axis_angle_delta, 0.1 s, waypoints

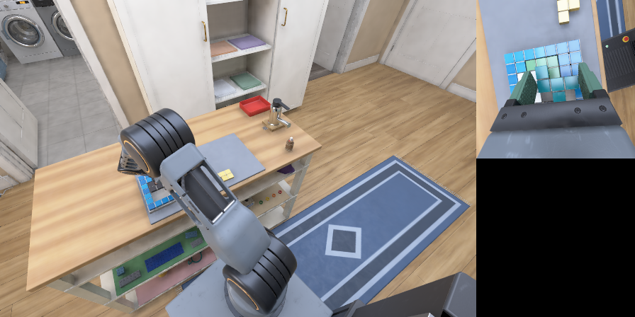R 515 -52 884, -14 -65 -75, -98 21 1, 72. Base. Camera -1 114 1514, 50 -45 -74, -67 -74 0

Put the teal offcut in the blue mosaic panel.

position: 1.0 2.2 -1.1; rotation: 0.92 -0.40 -0.04 0.2; gripper: 6.2
base: 0.0 0.0 0.0
